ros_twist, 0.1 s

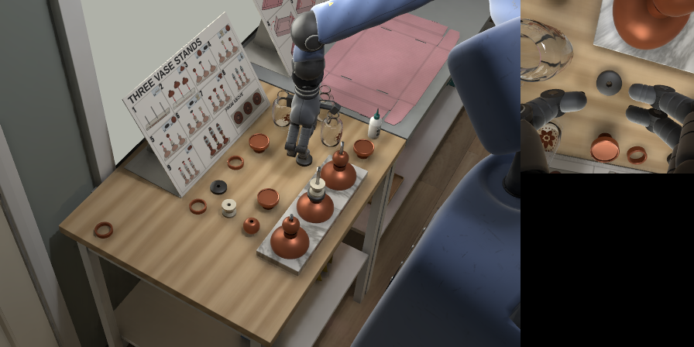R 726 -300 60, -3 0 -100, -48 88 2, 49, tips 0 -36 159, 15 35 161, -15 35 160. Base. Camera -179 660 1399, 50 -45 -74, -66 -75 1

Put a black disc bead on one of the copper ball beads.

twist: {linear: {x: 0.000, y: 0.003, z: -0.074}, angular: {x: 0.00, y: 0.00, z: 0.00}}
gripper: {position: 0.049}
thumb: {thumb_x: 0.000, thumb_y: 0.000, thumb_z: 0.000}
index: {index_x: 0.000, index_y: 0.000, index_z: 0.000}
middle: {middle_x: 0.000, middle_y: 0.000, middle_z: 0.000}
cmd_vel: {linear: {x: 0.000, y: 0.000}, angular: {z: 0.00}}
